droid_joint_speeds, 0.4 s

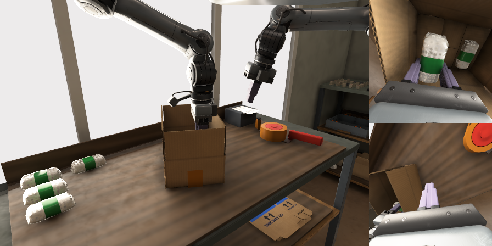R joints 38 50 -53 112 -77 -29 -33, 421 -200 1087, 16 23 -96, -22 -94 -26, 0. L joints 75 11 -117 100 -63 -19 75, 331 29 1002, 0 0 -100, 97 -23 -1, 47. Torso joints 678. Base. Camera -332 300 1325, 89 -29 -35, -32 -95 -3

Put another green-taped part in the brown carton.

[0.00, 0.00, 0.00, 0.00, 0.00, 0.00, 0.00, 1.00, -0.38, -0.12, -0.17, -0.59, 0.39, -0.07, -0.44, 0.56, 0.000, 0.000, 0.000, 0.000]
